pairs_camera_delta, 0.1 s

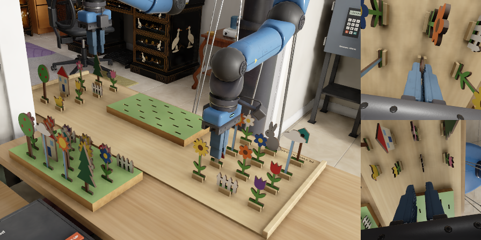R -269 -226 1166, -6 89 45, 62 -33 72, 19. L 92 77 895, -6 89 45, -62 32 -71, 8. Base. Camera 516, 5 -89 -45

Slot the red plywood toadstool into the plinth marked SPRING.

L: position x=+0 y=+0 z=+0 rotation rx=-0.1 ry=+0.0 rz=+0.0 grip=-8 | base forward=+0 left=+0 turn_left=+0.0
